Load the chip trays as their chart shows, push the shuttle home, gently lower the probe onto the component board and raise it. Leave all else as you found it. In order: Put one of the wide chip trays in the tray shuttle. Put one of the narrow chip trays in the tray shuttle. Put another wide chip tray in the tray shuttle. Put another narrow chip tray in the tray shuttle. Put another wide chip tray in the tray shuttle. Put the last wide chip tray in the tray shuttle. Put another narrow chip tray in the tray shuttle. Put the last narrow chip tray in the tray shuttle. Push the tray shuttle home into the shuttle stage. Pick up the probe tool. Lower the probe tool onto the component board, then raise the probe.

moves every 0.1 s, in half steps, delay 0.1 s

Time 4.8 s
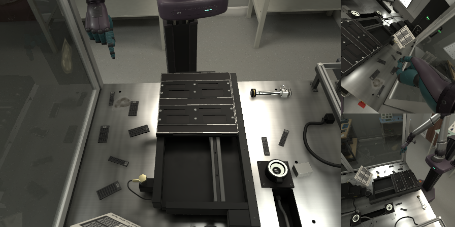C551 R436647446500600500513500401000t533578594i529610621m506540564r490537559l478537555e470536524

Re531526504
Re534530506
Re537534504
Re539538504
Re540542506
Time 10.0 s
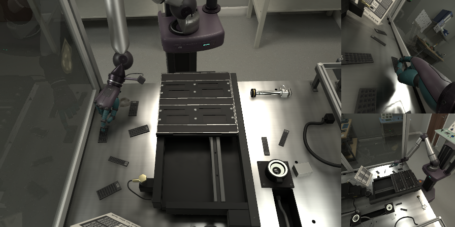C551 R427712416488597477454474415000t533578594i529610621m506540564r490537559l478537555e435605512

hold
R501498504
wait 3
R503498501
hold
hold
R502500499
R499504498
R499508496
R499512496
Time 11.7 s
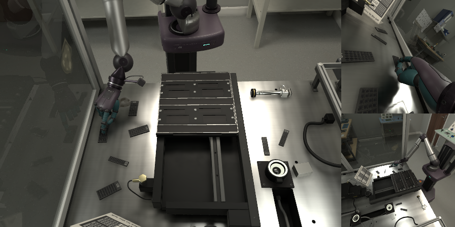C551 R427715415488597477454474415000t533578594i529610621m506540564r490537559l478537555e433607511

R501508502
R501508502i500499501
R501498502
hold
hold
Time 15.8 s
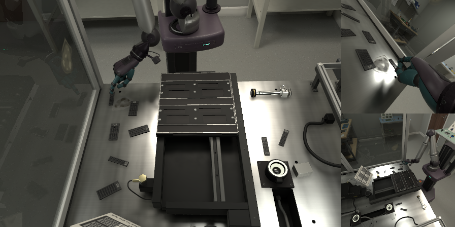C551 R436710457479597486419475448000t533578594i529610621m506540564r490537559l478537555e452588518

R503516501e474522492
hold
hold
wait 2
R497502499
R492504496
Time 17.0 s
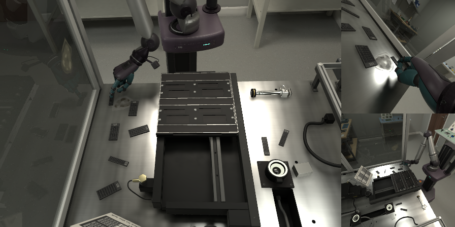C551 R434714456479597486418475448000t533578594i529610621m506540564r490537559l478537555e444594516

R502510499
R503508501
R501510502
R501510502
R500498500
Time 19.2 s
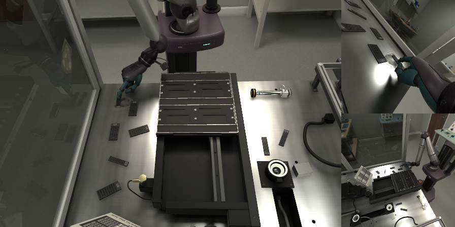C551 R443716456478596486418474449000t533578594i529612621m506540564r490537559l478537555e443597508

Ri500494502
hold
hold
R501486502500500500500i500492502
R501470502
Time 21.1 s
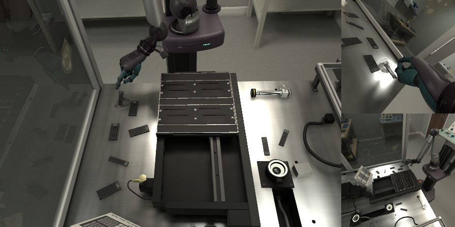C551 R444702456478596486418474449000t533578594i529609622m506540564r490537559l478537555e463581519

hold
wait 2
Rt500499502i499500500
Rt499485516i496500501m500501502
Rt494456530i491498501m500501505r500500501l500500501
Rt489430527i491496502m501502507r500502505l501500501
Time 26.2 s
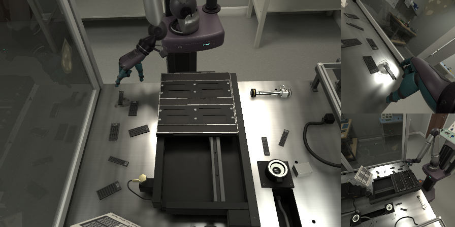C551 R443699455478597486419474448063t516492624i515597625m506544574r490540566l478539560e467579521

R520434415502446487500t500511492i501489485
R523450398504436486500t501513483i500496492
R523470391505432484500i500497494
R523484391505430484500
R523494391507428483500t499501500i500498499
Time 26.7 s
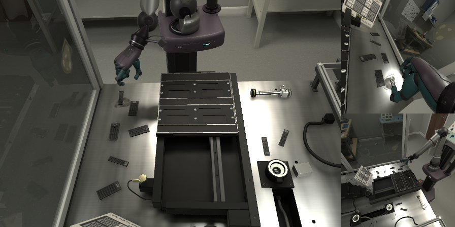C551 R447688440491598483439481423032t516515610i516579610m506544574r490540566l478539560e482574526

R524500393508428485500t500506500i501494498m500500498r500500498l501500498
R522510394508428487500t500501499i500500499m501500500r499500500l501500500
R522520394511428488500i500501500m500500501r500500501e420544413
R521538398511430488500m500500501l500500501e418556399
R521554405511432490500e420568392
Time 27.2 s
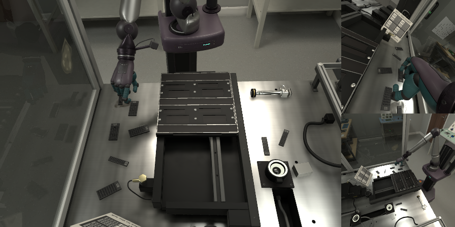C551 R452687421507599487475489404026t516518607i516576607m506544574r490540565l479539559e467580516

R520574420512438492500e419580396
R515586438511444494500
R510588461509454497500
R507582477508464497500
R503568491504476499500
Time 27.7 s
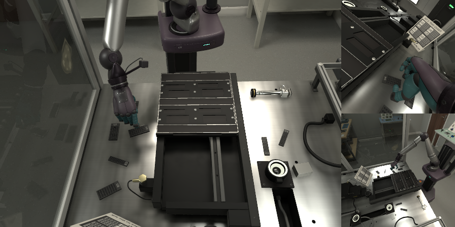C551 R456701404516599502521498402029t516517607i516577608m506544574r490540566l479539560e452595496

R503552497502486499500
R502532499
hold
hold
R501500502
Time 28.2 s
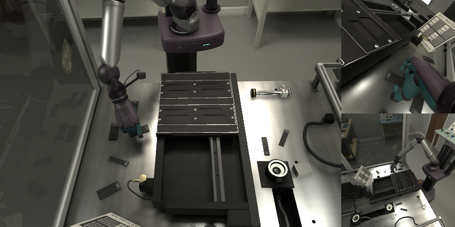C551 R456711403516598506532500405029t516517607i516577608m506544574r490540566l479539560e446603490

hold
hold
hold
hold
R503498503
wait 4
R501502502
R501504502
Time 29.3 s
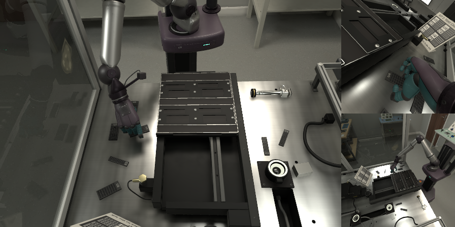C551 R457712403516599506532500405029t516517607i516577608m506544574r490540566l479539560e446603490

R501508502
R501510502500498500500
R503510501
R503510501
R503510501
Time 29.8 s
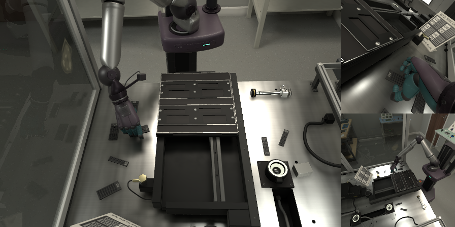C551 R457713403516598506532500405029t516517607i516577608m506544574r490540566l479539560e445604490

R501510502
R501510502
R501510502
R501510502
R501498502
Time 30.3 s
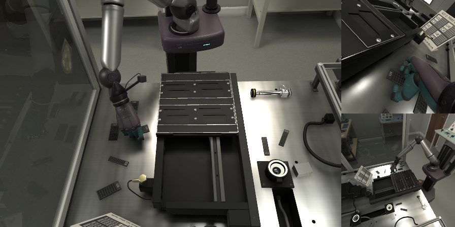C551 R457715403516598506533500405029t516517607i516577608m506544574r490540566l479539560e444605489

hold
Ri500501500
hold
Rt499500500
hold
Rt500501500i500499500
Rt501505500i501495500
hold
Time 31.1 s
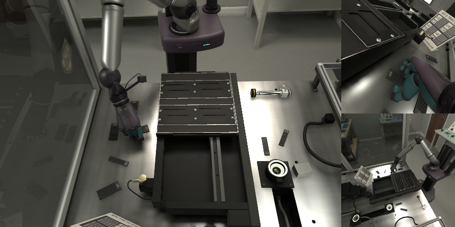C551 R457715403516599506533500405029t516517607i516578608m506544574r490540566l479539560e444605489

Rt501505500i501495500
Ri500495500
Ri500495500
Ri500495500
Rt500503500i501495500
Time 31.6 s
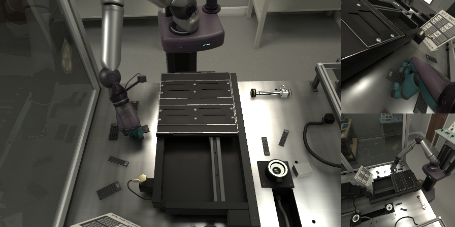C551 R457715403516598506533500405019t517523607i517570608m506544574r490540566l479539560e444605489

Rt500501500i500499500
Rt500502499i501498499m500500499r500500499l500500499
Rt500503498i501497498m500500497r500500497l500500498
Rt500504498i501495498l500500497
Rt500504499i500494498m500500497r500500497
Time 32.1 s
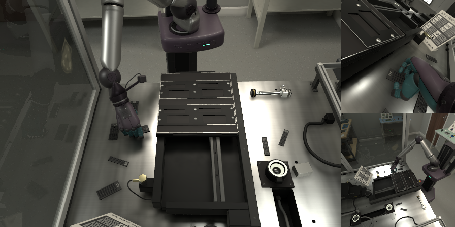C551 R457715403516599506533500405016t517524606i518568608m506544572r490540564l479539558e444605489

R501498502t500504499i500493498m500500497r500500497l501501497
R501494502t500505498i501492497m500500497r500500497
R501484502
R503466501500502500500t500507497i501491496m500500497r500501497l500500498
R505440503500504500500
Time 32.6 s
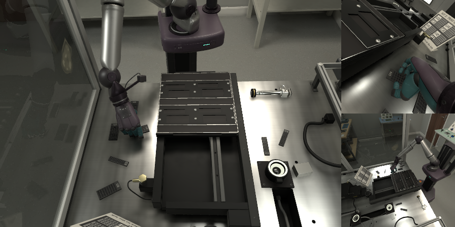C551 R457714403516599506532500405016t517524607i517568608m506544568r490540560l479540555e445605489

R507412502500510500500m500500497l500501498
R517388501501516497500m500500497r499501498l500501498
R531370498501522496500
R558372496501526496500
R586386493501528496500i502491496m500501499r500501499l500501499
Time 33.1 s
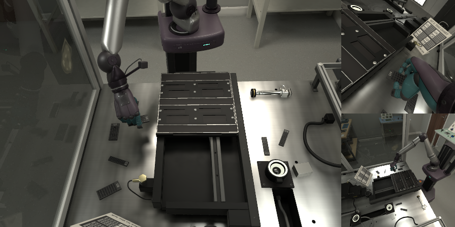C551 R459699403517598505526501403016t517524607i517568608m506544564r490542557l478541552e453594494

R610418489501530496500
R627452488501528496500
R628480487501526496500
R621500489499522496500
R601514492499518498500
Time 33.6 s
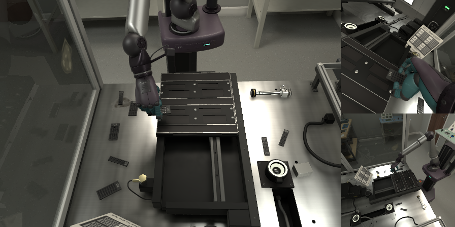C551 R481683400521598502505501400017t517524607i518568608m506545563r490542556l478542551e472582498

R578528493499512498500
R551536496499508498500
R527538499
R511530501
hold
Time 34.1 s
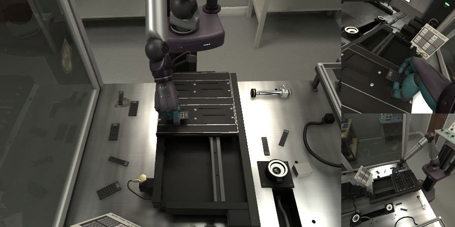C551 R494689398523597500498500400017t517524607i518568608m506545563r490542556l478542551e479582494

hold
hold
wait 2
R499502503499502503500
R499506503499502504500
R499508503500504506500
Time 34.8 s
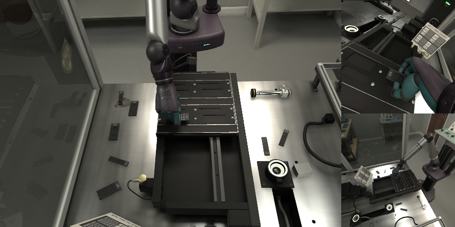C551 R494691398523597500498500400017t517524607i518568608m506545563r490542556l478542551e478583492

R501508502500502506500
R501508502500502506500
R501508502
R499506503
R499504503
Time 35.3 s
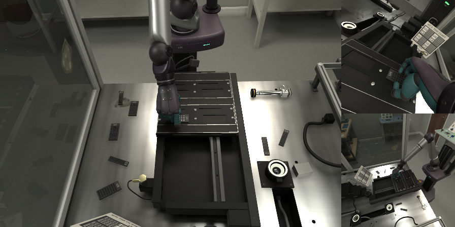C551 R494692398519598499496500400017t517524607i518568608m506545563r490542556l478542551e481582491

R499502503
hold
hold
R498500501
R497498499498502501500
R497500499
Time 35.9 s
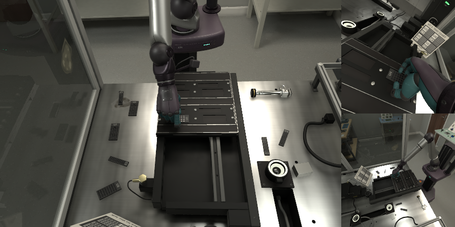C551 R494693398518598499496500400017t518524607i518568608m506545563r490542556l478542551e481583491

R498502501
R498504501
R498504501500500500500
hold
hold
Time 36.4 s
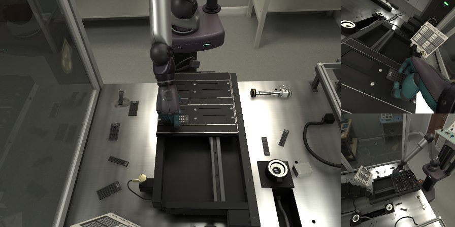C551 R494693398518598499495500400017t517524607i518568608m506545563r490542556l478542551e482583491

hold
R498500501
hold
hold
hold
R499498503500500500500
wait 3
Rt501505498i501493497
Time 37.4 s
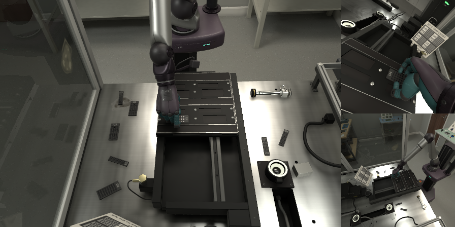C551 R494693398518598499496500400017t517524607i518568608m506545563r490542556l478542551e482583491

Rt500501499i500498499
Rt500499500i500501500
R500500500t499496500i499504500
hold
Rt500499500m500499504r500500503l501498502
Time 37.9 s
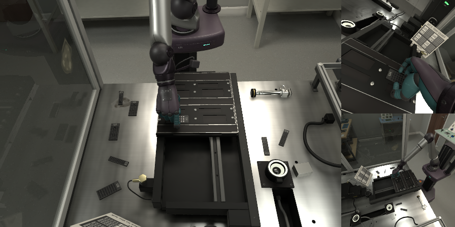C551 R494693398518598499495500400019t517523607i518569608m506545563r490542556l478542551e482583491

R501498502
R501490502t500501500i500501500l500499502
R498480501r500499501
R489468497m500500503r500500502l500500502
R475462489500502500500m500500505r500500503
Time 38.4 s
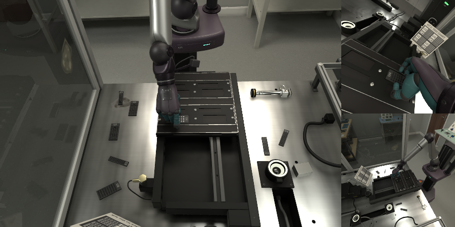C551 R494692398518598499495500400021t517522607i517572608m506544567r490542559l478540553e482582491

R448464475500506500500m500500505r500500503
R418474462500508500500m500500504l500500502
R392484447500512500500r500500502
R375490440500516500500r500500502
R365496435500520500500m500500501l500500502
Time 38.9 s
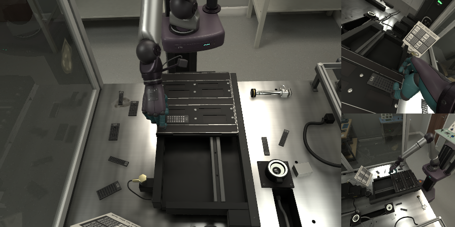C551 R481686391518598499491500400021t517522607i517572608m506544573r490542563l478540556e481583491

R365500435498522501500r500499501
R363512436498524501500r500499501
R367526437499524503500r500499501l501500501
R379548441501522502500r500499501
R394568449501520502500
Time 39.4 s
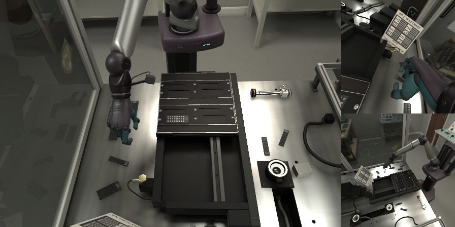C551 R455688378517598496476500403021t517522607i517572608m506544574r490541565l478540558e473591481

R420584463500518500500l500499501
R446590476498514501500
R468584487498512501500
R483576493
R493560498
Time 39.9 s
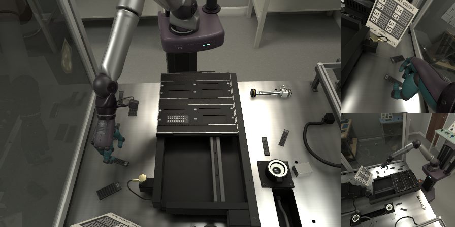C551 R441704371517598494466500406021t517522607i517572608m506544574r490540566l478539560e466603470

R498546501
R501526502
hold
hold
hold
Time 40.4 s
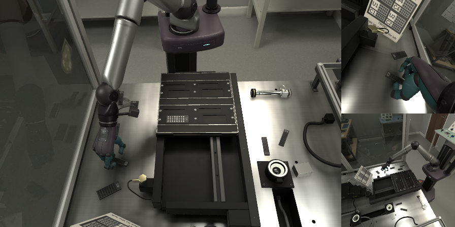C551 R440712371516598494465500406021t517522607i517572608m506544574r490540566l478539560e464608467

Rt500501500i500498500
R503502501t500502499i500498499
R503506501500502500500t500505498i500495498m500500498r500500498l501500498
R503510501t500501499i500498499m500500499r500501500l501500500
R503512501t500503499i500497499m500500498r500501499l500500499
R503512501t500498501i500502501m500500501r500500501l500500501
R503512501
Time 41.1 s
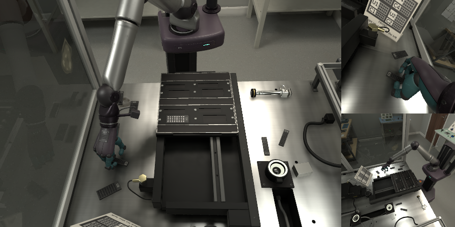C551 R441713371516598494464500407015t517525605i517568607m506544573r490541565l479539559e464609467

R503512501t500498501
R501510502
R501508502
R501508502
R501506502
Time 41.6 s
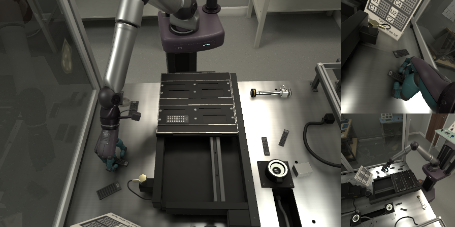C551 R441716371516598494464500407018t517524606i517570608m506544574r490540566l479539559e463610466

R501508502
R501498502
hold
Ri499500501
Rt500500501
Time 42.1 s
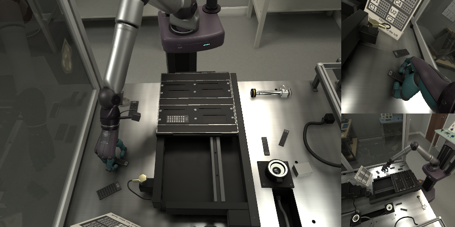C551 R441716371516598494464500407018t517524606i517570607m506544574r490540566l479539559e463610466

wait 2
Rt500505500i500495500
Ri501495500
Ri501495500
Ri501495500
Rt500501500i500495500
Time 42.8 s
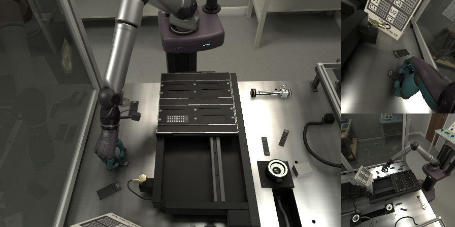C551 R441716371516598494464500407011t517528607i518565608m506544574r490540566l479539559e463610466

Rt500502500i500495500
Rt500503500i500495500
Rt501504500i501495500
Rt500501499i500498499
Rt501503498i501496497m500500498r500500498l500500498
Rm500500497r500500497
